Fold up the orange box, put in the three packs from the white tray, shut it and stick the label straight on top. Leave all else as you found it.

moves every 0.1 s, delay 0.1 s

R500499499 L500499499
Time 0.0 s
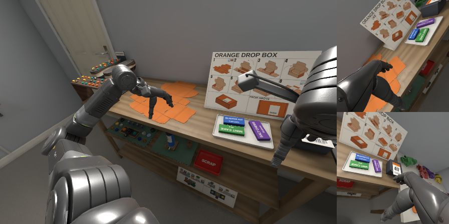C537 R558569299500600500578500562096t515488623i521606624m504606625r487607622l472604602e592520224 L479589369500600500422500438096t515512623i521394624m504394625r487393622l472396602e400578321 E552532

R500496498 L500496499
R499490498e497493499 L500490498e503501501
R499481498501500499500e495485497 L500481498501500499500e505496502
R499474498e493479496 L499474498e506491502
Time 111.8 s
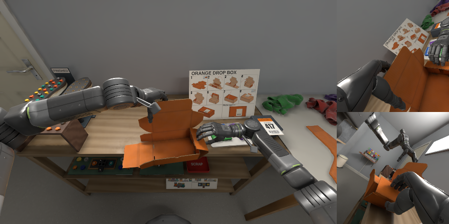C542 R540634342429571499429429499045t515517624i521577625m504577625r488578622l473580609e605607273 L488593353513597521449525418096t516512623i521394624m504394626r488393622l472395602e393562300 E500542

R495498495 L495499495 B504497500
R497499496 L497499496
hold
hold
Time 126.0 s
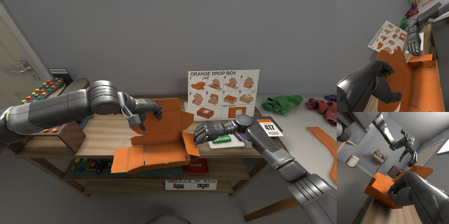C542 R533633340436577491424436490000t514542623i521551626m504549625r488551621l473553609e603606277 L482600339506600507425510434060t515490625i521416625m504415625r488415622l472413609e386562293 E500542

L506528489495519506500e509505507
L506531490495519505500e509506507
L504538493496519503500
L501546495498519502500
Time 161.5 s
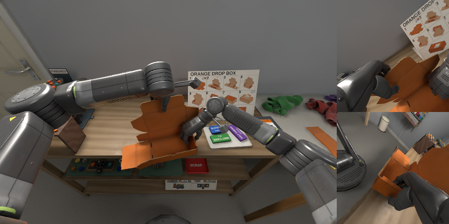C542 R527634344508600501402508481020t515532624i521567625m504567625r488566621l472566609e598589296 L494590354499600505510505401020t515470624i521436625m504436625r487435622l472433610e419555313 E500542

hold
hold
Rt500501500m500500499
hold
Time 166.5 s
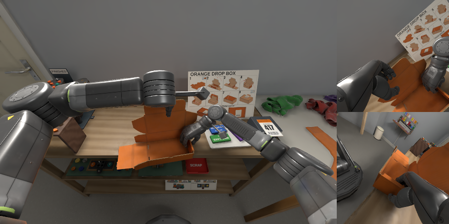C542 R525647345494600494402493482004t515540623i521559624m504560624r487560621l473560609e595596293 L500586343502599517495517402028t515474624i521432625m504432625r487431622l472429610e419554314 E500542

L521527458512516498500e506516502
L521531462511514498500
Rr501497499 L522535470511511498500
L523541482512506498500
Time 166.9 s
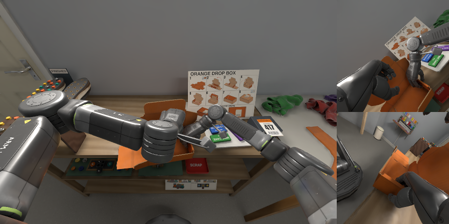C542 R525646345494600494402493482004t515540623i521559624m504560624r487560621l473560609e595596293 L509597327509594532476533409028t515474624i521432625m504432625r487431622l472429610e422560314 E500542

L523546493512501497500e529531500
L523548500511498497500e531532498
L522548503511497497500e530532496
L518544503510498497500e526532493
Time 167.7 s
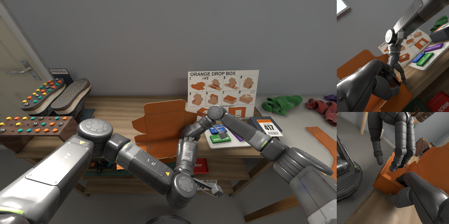C542 R525647345494600494402493482004t515540623i521559624m504560624r488560621l473560609e595596293 L524630326515583554479556420028t515474624i521432625m504432625r487431622l472429610e441584312 E500542

L497506507
L498501508
L498500508
hold
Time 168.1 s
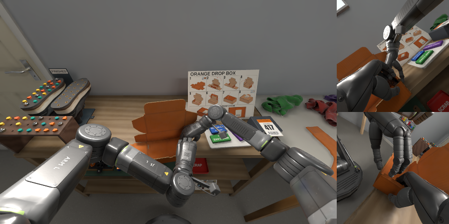C542 R525646345494600494402493482004t515540623i521559624m504560624r488560621l473560609e595596293 L523632329515583554479556420030t515476624i521432625m504432625r487431622l472429610e439588310 E500542

hold
hold
L498500504i500503500m500503500r500504500l500503500
L498499505499500501500t500494499i500503499m500502499r500507500l500506500
Rt500511497i500492498m500495498r500496498 L498499506t501481495i500509497m500504498
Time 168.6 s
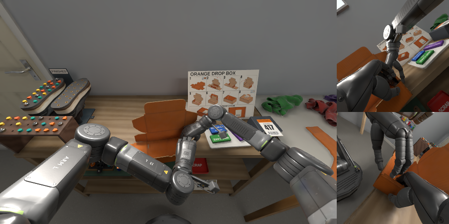C542 R525646345494600494402493482004t515540623i521559624m504560624r488560621l473560609e595596293 L523632330515583553479555420028t516476624i521433625m504433625r487433622l472431610e438588310 E500542

L499499506t501479495i500508498m500504499
L499500505t500488498i500503500m500501500l501502500
L499500504t499498500i500497502m500499501
L499503504i500496501
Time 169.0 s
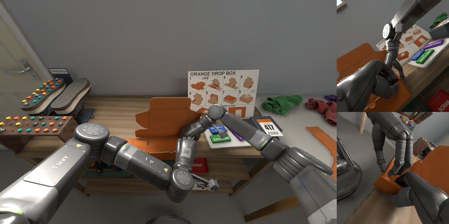C542 R525646345494600495402493482004t515540624i521559625m504559624r488559620l473559609e595596293 L523632330514584552478554419015t516468623i521440624m504436624r487438622l472435610e437587310 E500542

L499505503t499502501i500497501m500500501r500497500l500497500
L499508502t499501501
L499511502500500500500t500498500i500501500r500502500l500502500
L499513502t500494498i500503499m500501499r500504500l500505500e501503499
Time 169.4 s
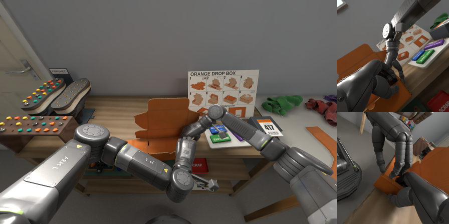C542 R525646346494600495402494483004t515540624i521559625m504559624r488559620l473559609e595596294 L523633331515583553478555419020t515470624i521435625m504436625r487435622l473433610e438588310 E500542

Rt501512496i500493498r500498499l499500500 L498515503e501502499
Lt500496499
L497513504
hold
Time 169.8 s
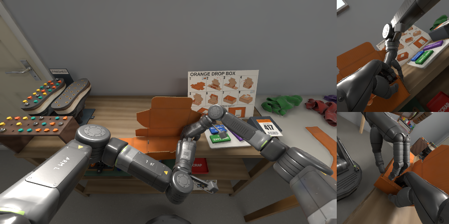C542 R525647346494600495402494483004t515540624i521559625m503559624r488559620l472559609e595596294 L524634331517582554479557420017t516466623i522432625m504437624r487439622l472438610e438589310 E500542

hold
hold
L496507505
L496502504
L497497504
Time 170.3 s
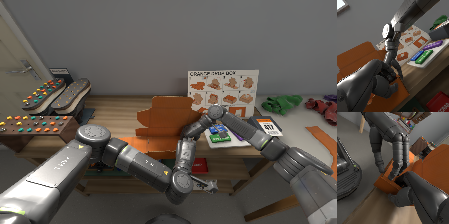C542 R525647346494600495402494483004t515540624i521559625m503559624r488559620l472559609e595596294 L524634330516582554479557420017t516466623i522431625m504437624r487440622l472438610e438589310 E500542

L498494503
L500495502
L501498502
L500501502t499502501i500497501m500499501r500496500l500495500
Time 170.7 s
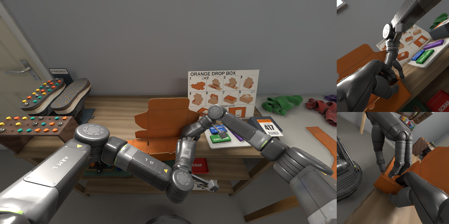C542 R525647345494600495402493482004t515540624i521559625m503559624r488559620l472559609e595596293 L523633330515584553478555419017t516469624i521438624m504437624r487440622l472438610e438588310 E500542

L498504502
L497506502i500497501
Rm501494497r500498499l500499500
hold
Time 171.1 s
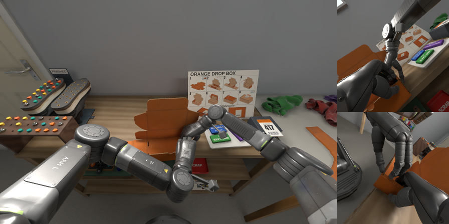C542 R525647345494600495402494482004t515540623i521559625m503559624r488559620l472559609e595596293 L524633331515583553478555419021t515472625i521436625m504436625r487436622l472434610e438588310 E500542

R500500500500500500500 L500500501500500500500t499499500
hold
R500500500 Li500500501
L499500500
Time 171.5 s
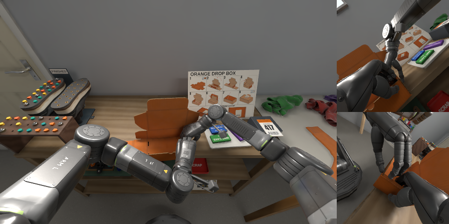C542 R525646345494600495402494483004t515540624i522559625m504559624r487559620l472559609e595596293 L524633330515583553478555420021t515471625i521435625m504436625r487436622l472434610e437589309 E500542

hold
R499502498 L498503500
R499505496499500499500 L495510501499499501500t500499499
R498508495 L492516501
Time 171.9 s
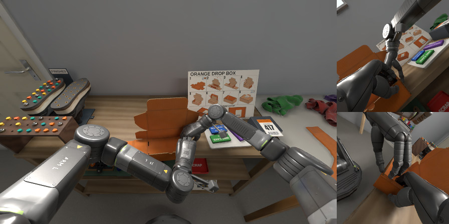C542 R525646345494600495402494483004t515540624i522559625m504559624r487559620l472559609e595596293 L524633330516583553478556420021t515471625i521436626m504436625r487436622l472434610e437589309 E500542

R498508495499499499500 L491519502
L492520504i500502499
L494519506i500505499
Li499507499
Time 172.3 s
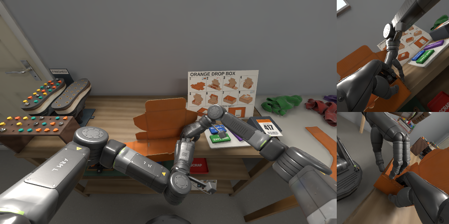C542 R525647346495600495402494483004t514540624i521559625m504559624r487559620l472559609e595596295 L522635331517582555479558421023t515470624i522430626m504436625r487436622l472434610e436590310 E500542

Lt500501501i499509499
Li499510499
Ri500495498m500495497r500499499l502499500 L495517506i499511499
R499507496t502509497i500497499m500496498r501500500 Li499512499
R499506496t502507498i500498499m500498499r500501501l501499500 Li499513498
Rt502505498i500497499m500499500r500502501 Li498514498
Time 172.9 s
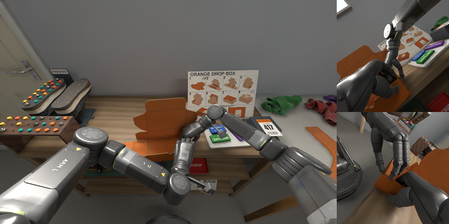C542 R525647346495600495402494482004t514540624i522559625m504559623r488559619l473559609e595596295 L522635331517581556479559422023t515471625i522430626m504436625r487436622l472434610e436591309 E500542

Rr500502501 Li498515497
Rt503504499m500499500 Li498516497
R499505498 Li499516496
Ri499498499 Li499517496
Rm501500500l500500499 L494519505i499518495
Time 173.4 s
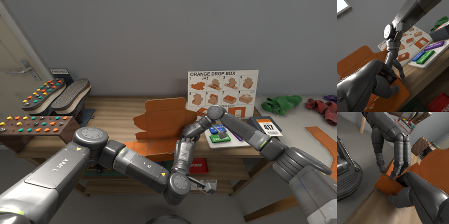C542 R525647346495600495402494482006t513538624i522559625m504559624r488561621l472558609e595596294 L522634331518581556479559422023t515471625i521432626m504436625r487436622l472434610e436591310 E500542

Rt504504499l499500500 L494521503i499518495
L493523502i499519495
Rl501500500 L492524501
Rm499500500 L492525502i499521494e500503498
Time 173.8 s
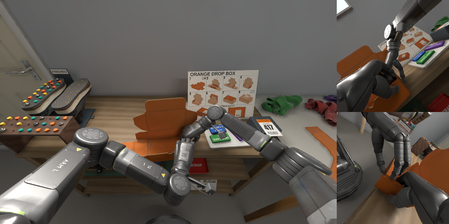C542 R525647345495600495402494482006t513538624i521559624m505560624r488561621l471558609e595596294 L522635331518580557480559422024t515471625i521430627m504436625r487436622l472434610e436591309 E500542

L493525503i498524493
Li498526492
Rt502505499i500499500m500500501 Li498528492
Li498530491
Rt502504499 Li498531490
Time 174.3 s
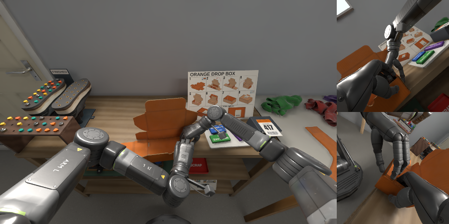C542 R525648346495600494402494482006t513538624i521560625m504560625r488561621l473558609e594597295 L522635330518580557480560423025t515471625i521428627m504436625r487436622l472434610e436591310 E500542

R499502500t501502500i500499500 L492522505493500505500i499532489
R499501499t500499500i500500499m500500499 L490520505493503505500i500533488
R499500499i500501500m500501499r500501500l500501500 L491520505493503505500i499534488
R499499500t501498500i500502500m500502500r500502500l500502500 L493520503i497534488
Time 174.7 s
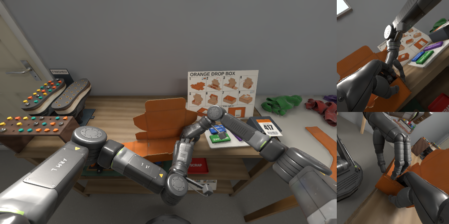C542 R525647345495600494402494482008t513537624i521561624m504560624r488562621l473559609e595597294 L522635331520580556477560423024t515471625i523430626m504436625r487436622l472434610e435590310 E500542

Rt501498500i500502500m500503500r500503500l500503500 Li494533488
R500498501501500500500t501497499i500504500m500504500r500505500l500505500 Lt498498499
R500497501t501488499i500512500m500510500r500510500l501510500 Li491532487
Rt501488501i500513501m500508501r500508501l500510500
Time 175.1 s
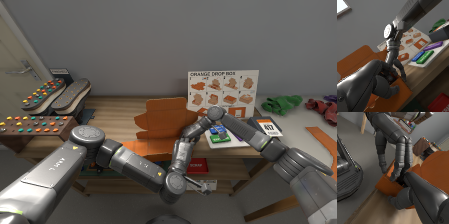C542 R525647344495600495402495482016t513533624i521564625m504564624r488566621l472563609e595596294 L521635331520580556477559423024t515472625i528431626m504436625r487436622l472434610e433589310 E500542

R499498502t501492501i500511501r500503501l500509500
Ri500502500
Rt501499500i500498500r500499500l500502500 Li504533487
Ri500496500
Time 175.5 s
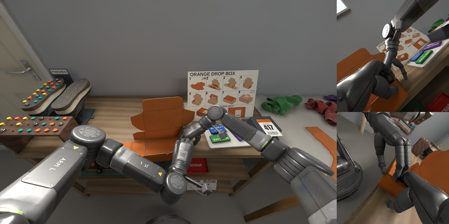C542 R525646344495600495402495482036t514523624i521575625m504572625r488571622l473574609e595596294 L522635331519581556475559423022t515471624i516431626m504436625r487436622l472434610e434589310 E500542

Ri500497500
Li504533487
hold
R499501502
R499502503
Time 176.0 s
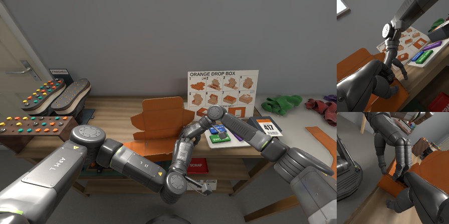C542 R525646344495600495402495482034t515522624i521572625m504572625r488571622l473574609e595596294 L521635331519581556475559423022t515471624i517431626m504436625r487436622l472434610e434589310 E500542

R499501503
hold
hold
hold
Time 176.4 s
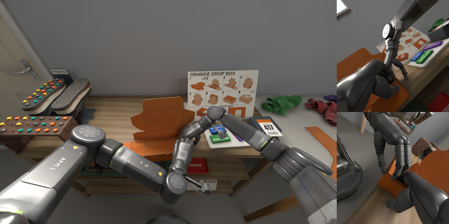C542 R525646345495600495402495482034t515522624i521572625m504572625r488571622l473574609e595596294 L521635331519581556475559423022t515471624i518431626m504436625r487436622l472434610e434589310 E500542

R492495507502502498500t500504500i500496500m500496500r500497500l500496500 L495518500
R486489512505503497500t500506499i500498500m500498500 L496515500
R486479511504503497500t501518495i500491498m500495498 L497512500
R493472505t500501500i501500500m500499500 L498510500
R498468501t501509498i500494499m500496499 L499507499i502531487
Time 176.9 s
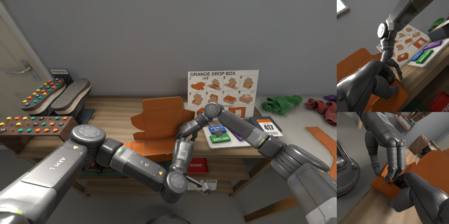C542 R521642348498600499401498485022t515530623i521568625m504568625r488569622l472570609e593595296 L522635331518581555475558423022t515471624i518433625m504436625r487436622l472434610e434589309 E500542

R499470499t502516495i500490498m500494499 L500506498t501498500
R498477499t500494502i500501501m500501501 L500506497
R497483500t499488503 Lt500494499
R498492500 Lt501492499i497518490
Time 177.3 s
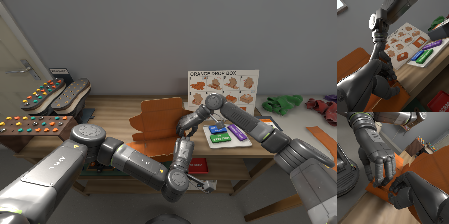C542 R521631348499600500401499485007t516540621i521560624m504564624r488568622l472570609e595590297 L522634331517583554475556421020t514476625i522444623m504437624r487436622l472434610e434588309 E500542

Rt499495501 Lt502491499i498516492
Lt502490498i496514493m500498501
Lt502488498i494508497m500498501
Lt502489498i495505499
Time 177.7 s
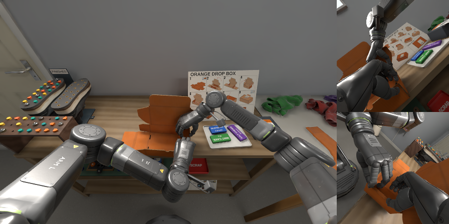C542 R520629348499600499401499485026t515526625i521567626m504568626r488568622l472570609e595590298 L522634331517583553475556421018t514475625i525450620m504436625r487436622l472434610e435588310 E500542

Lt502491498i497505498
Li498504499m501502500
R499499498 Lt502495499i499503499m501504499
L497508500i499502500m502505499
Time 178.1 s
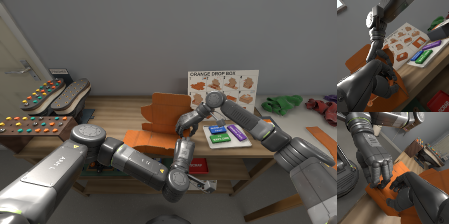C542 R520629348499600499401499485026t515526625i521567626m504568626r488568622l472570609e594590298 L522634330517583553475556421015t515468624i522445623m503432626r487436622l472434610e435588309 E500542

Lt502498499i499500500m502506498
Li499498500m502507498
Lt502499500i498497501m502508498
Lt501500500i498496501m502509497
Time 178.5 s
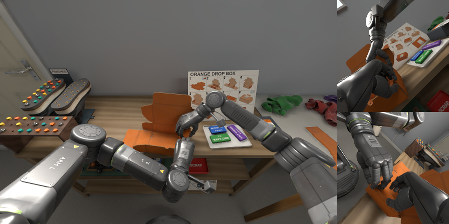C542 R520629347499600499401499485026t515526625i521567626m504568626r488568622l472570609e595590298 L522634330517583553475556421014t515467623i522444623m503431627r487436622l472434610e435588310 E500542

Lt501501501i498495502m502511497
Lt501502500i498494502m502512496
Lt501503501i498492503m502514496
R500500500t500504500i500497500m500497500r500498500l500498500 Lt499503501i499491503m503515495
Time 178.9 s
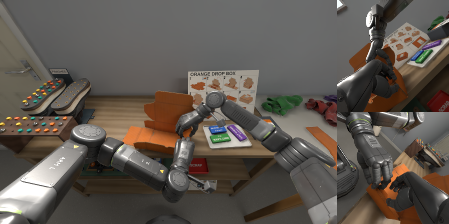C542 R520629347499600499401499485026t515526625i521567626m504568626r488568622l472570609e595590298 L522634330517583553475556421017t516468624i521443623m503429627r487436622l472434610e435588309 E500542

R506499500t500507500i500494500m500494500r500495500l500495500 Li499490503m503516494
R513498499501500500500i500494500r500495500l500495500 Lt499501500i499489503m503517493
R512498499t500506500i500494500m500494500r500495500l500495500 Li499487503m502519492
Rt500506500i500494500m500494500r500495500l500495500 Li499486503m502520492
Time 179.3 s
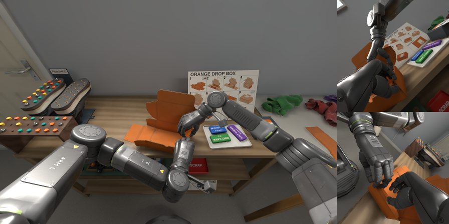C542 R523629347499600500401499485015t515532625i521562626m504563626r488564622l472566609e596589297 L522634330517583553475556421020t515471625i520442624m504429627r487436622l472434610e435588309 E500542

R500501500t500506500i500494500m500494500r500495500l500495500 Li499485504m501520492
R499502500t500506500i500494500m500494500r500495500l500495500 Li499486503m501521492
R499504500t500506499i500494499m500494499r500495500l500495500 Li499487502m501520491
R499505500t500506498m500497499r500493500l500493500
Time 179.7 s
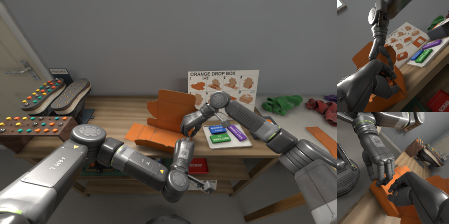C542 R524629347499600500401499485001t515539625i521555626m504555626r488558622l472559609e597590296 L522634330517583553475556421020t515471624i521436626m504435625r487436622l472434610e435588309 E500542

R499507500t502517493i499490496m501495497
R499509499t503523490i499487495m501495497 Lm501506497
R500512499t502513495i499492497m500497499r500495500l501495500e501502499 Li499501500m500499502
R501515499t501503499i499497499m500500501 Li499504500m501496503
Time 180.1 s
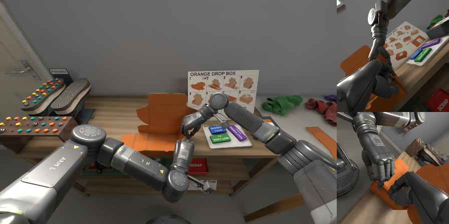C542 R524631347498600500401498485000t514545623i521551625m504552624r488551622l472553609e597590296 L522636330517584552474555420018t515471624i520426627m505450618r487436622l472434610e434589309 E500542

R502516499t501500500i500499500 Li500506499m500494503
Li500508499m500492504
Rt501503499i501501500 Li500510498m499490505
Rm500501500 Li500511498m499488506
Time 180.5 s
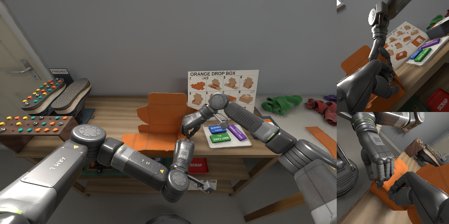C542 R523631348497600501401497485000t514541624i521549625m504551625r488547622l473549609e597590297 L522635331516584552474555420019t515471624i521426627m505448620r487436622l472434610e435589310 E500542

Li500512497m500485506
R503517499 Li499513497m499483507
R503520499 Li499514497m499480507
R503521499t501503499 Li499515497m498478508
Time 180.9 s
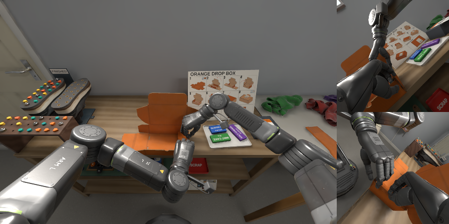C542 R523631348497600501401497486000t514541624i522550624m504551624r488547622l473549609e597590297 L522635330517584552474554420018t515471624i521428626m505447620r487436622l472434610e435589310 E500542

R504522499i500502501 Li499517496m498476508
Rt501503498 Li499518495m498474508
Li499519495m498473508
Li499520494m498471508
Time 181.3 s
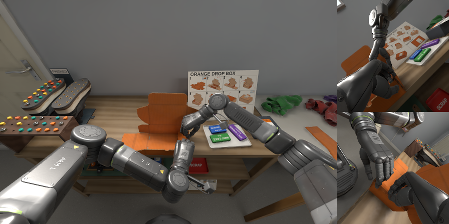C542 R523631349496600501401497485000t513540624i521548624m504551625r488547622l473549609e597590297 L522635330517584552474555420019t515471624i521429627m504445621r487436622l472434610e435589310 E500542

Rt501503499i501504502 Li499521494m498469508
R505521499 Li499523493m497467508
Ri501505502 Li499524493m497465508
Rt502507498i501503502m500499500 Li498524492m498467507
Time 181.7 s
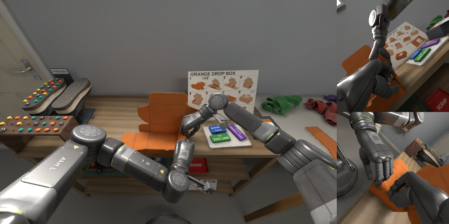C542 R523631349497600501401497486000t513539623i521547623m504552625r488547622l473549609e597590297 L522635330517584552475555420020t515471624i522430626m504441623r487436622l472434610e435589310 E500542

Rt502508498 Lm501499500
Ri500502501 Lm502520497
Lm502523496
L498504499t500506500i498511495m501509497r500494500l500494500
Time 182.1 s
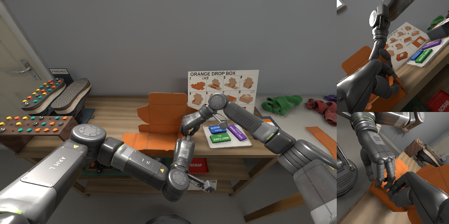C542 R523631348496600501401497486000t513540623i521547624m504551625r488547622l473549609e597590297 L522634331517583553475556421028t515471624i522437625m503420629r487436622l472434610e435588310 E500542

Rt503508498i500501501 L497500495t500511500i498504496m501499497r500489500l500489500e500497501
Rt503509498i500500501m500499499 L497495492t500514500i498497497m501494497r500489500l500487500e500495502
Rt503510497i500499500 L497486495i498496498m501494498r500490500l500491499e499492503
R505520499499500499500t504511497i500499500 L496478499499501500500i499492500m500496500e495488504
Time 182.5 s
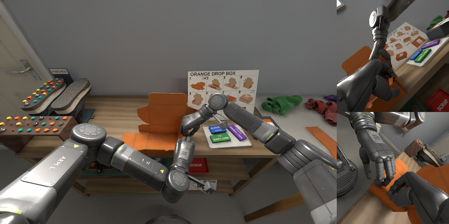C542 R523631348496600501401497485000t512541624i521547623m504551625r488547622l473549609e597590297 L522634330517584552474555420036t515481625i520436623m504424625r487426622l472423610e435587310 E500542

R504518499499501501500t503509498i500502501 L490470503496503501500i501488503m500500501l500498500e484478506
R503516500498502504500 L482463503493506503500i502489503e470467507
R502514500498502505500i500501501 L475456503491508504500e460458505
R501512500499502506500 L471451504490509504500e454452500
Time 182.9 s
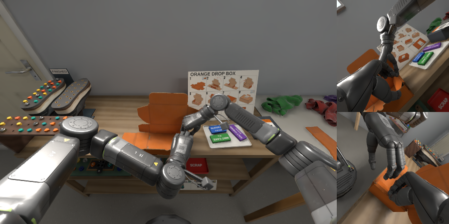C542 R523631348493600500401493487000t512541624i521547624m504552625r488547622l473549609e598591296 L518623329517586548470551419049t515486624i520424625m504421625r487420622l472418609e429580312 E500542

R500511500499503506500m500499500 L470450508490508504500e452449495
R500509500499503506500 L471451515490506504500e457450490
R500509500499503506500t504509497i500499499 L475456527490502504500e467455489
R501509500500503506500t504510496m500498499 L480462539491498503500e477463490
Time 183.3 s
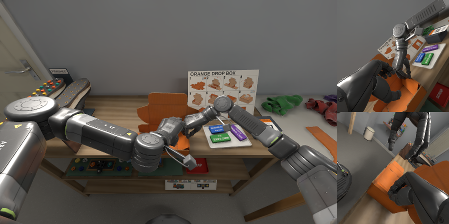C542 R523631348484599499402484491000t512542624i521548624m504552625r488547622l473549609e599593293 L507604331516593534459538417050t515486624i521421625m504421626r487420622l472418609e411560311 E500542

R501509500500503507500t504512496i499498499 L482465547491496503500e487468492
R501508499500503507500t503509497i499498500 L482465548491495503500e493472494
R501508499499502507500t503509497 L482465548492495504500e499475497
R501508499499502506500 L483468547492495504500e505479499
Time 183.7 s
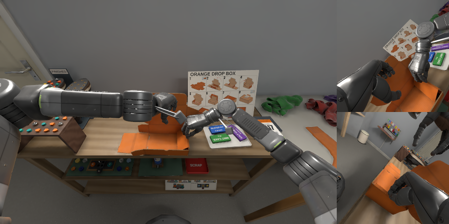C542 R523631348474597500404474495000t512543624i521549624m504552625r488547622l473549609e601596289 L499590347511597523461525412050t515486624i521421625m504421626r487420622l472418609e404547307 E500542

R501509499499503506500t504506498i500499499m500499499 L485473549492495503500e510482502
R501509499500503507500 L488481550493494503500
R501508499499503507500 L494503541495495502500
R500508499499503506500i500499500 L499522529496495502500
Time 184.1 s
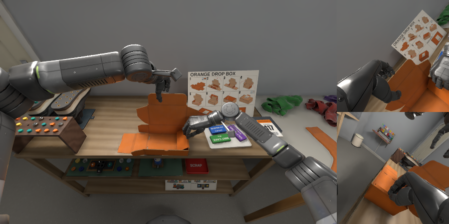C542 R523632348465594500407465498000t512543624i521549624m504553625r488547622l473549609e602598286 L493579366505599513466514407050t515486624i521421625m504421626r487420622l472418609e408540308 E500542

Rt503506498 L500533514
R499507498 L500529503
Rt503507498m500497499 L499518498
Rt503506498
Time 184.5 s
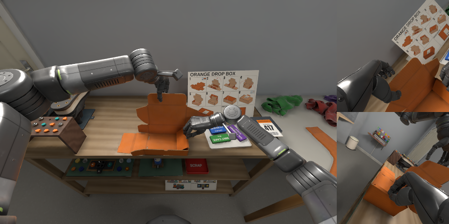C542 R523632348459591501409459501000t512543623i521549625m504554625r488547622l473549609e602600284 L493589373503600509470509405050t515486624i521421625m504421626r487420622l472418609e412545310 E500542

hold
hold
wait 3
L498500500
hold
